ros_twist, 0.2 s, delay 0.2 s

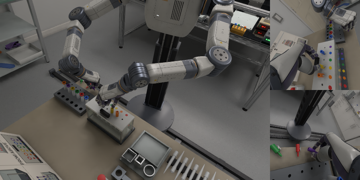R 450 -285 843, 0 -1 -100, -69 72 -1, 1, tips 15 36 124, 15 60 126, 7 44 68, -10 41 60, -22 40 54. L 623 -94 972, 6 -3 -100, -27 96 -5, 26, tips 14 -27 125, 23 -67 125, 6 -67 125, -10 -40 66, -22 -39 59. Camera 1085 157 1593, -68 -20 -71, -37 92 9

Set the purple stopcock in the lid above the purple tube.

right_twist: {linear: {x: 0.147, y: 0.006, z: 0.182}, angular: {x: -0.27, y: 0.18, z: -0.87}}
right_gripper: {position: 0.000}
right_thumb: {thumb_x: 0.000, thumb_y: 0.000, thumb_z: 0.000}
right_index: {index_x: 0.000, index_y: 0.000, index_z: 0.000}
right_middle: {middle_x: 0.000, middle_y: 0.000, middle_z: 0.000}
right_ring: {ring_x: 0.000, ring_y: 0.000, ring_z: 0.000}
right_little: {little_x: 0.000, little_y: 0.000, little_z: 0.000}
left_twist: {linear: {x: -0.105, y: -0.098, z: 0.049}, angular: {x: 0.45, y: -1.06, z: -0.33}}
left_gripper: {position: 0.026}
left_thumb: {thumb_x: 0.000, thumb_y: 0.000, thumb_z: 0.000}
left_index: {index_x: 0.000, index_y: 0.000, index_z: 0.000}
left_middle: {middle_x: 0.000, middle_y: 0.000, middle_z: 0.000}
left_ring: {ring_x: 0.000, ring_y: 0.000, ring_z: 0.000}
left_little: {little_x: 0.000, little_y: 0.000, little_z: 0.000}
